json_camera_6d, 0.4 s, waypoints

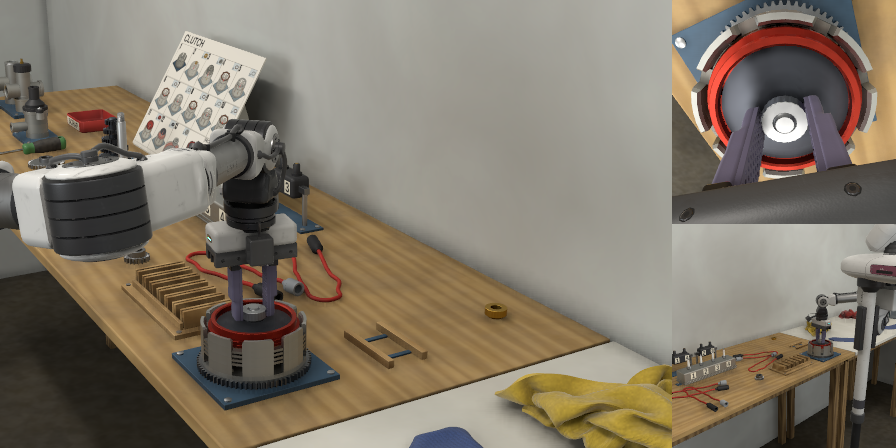R -111 112 1377, -1 94 34, 93 -12 36, 32. Base. Camera 648, 1 -94 -33
{"arm": {"position": [-0.111, 0.112, 1.377], "rotation": [-0.380, -0.313, 0.871, 0.925, -0.122, 0.360], "gripper": 0.032}, "base": [0.000, 0.000, 0.000]}

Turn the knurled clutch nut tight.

{"arm": {"position": [-0.111, 0.112, 1.377], "rotation": [-0.319, -0.319, 0.893, 0.948, -0.101, 0.302], "gripper": 0.022}, "base": [0.000, 0.000, 0.000]}
